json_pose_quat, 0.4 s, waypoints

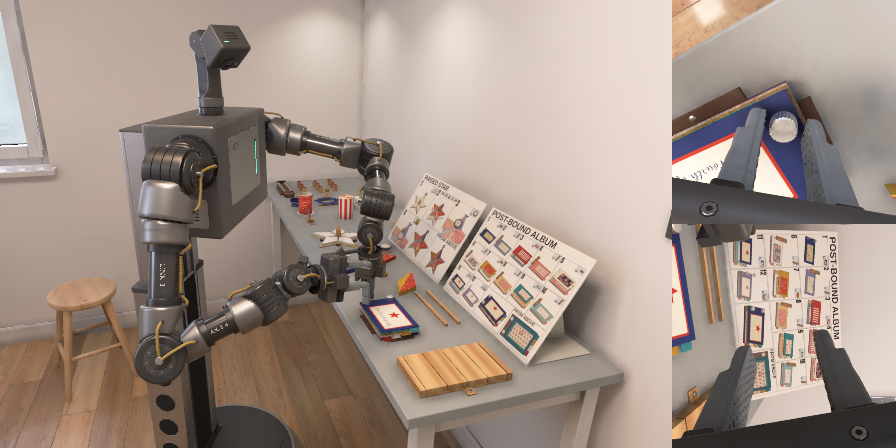R 462 -88 197, 72 68 -16, 5 18 98, 43. L 457 76 44, 0 0 -100, 22 98 0, 28. Base. Camera 586 -1193 731, -16 93 -34, 98 18 1
{"right": {"position": [0.462, -0.088, 0.197], "rotation": [0.287, 0.267, 0.713, 0.582], "gripper": 0.043}, "left": {"position": [0.457, 0.076, 0.044], "rotation": [0.001, -0.109, -0.994, 0.000], "gripper": 0.028}, "base": [0.000, 0.000, 0.000]}

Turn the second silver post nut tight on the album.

{"left": {"rotation": [0.001, -0.111, -0.994, 0.000], "gripper": 0.020}}
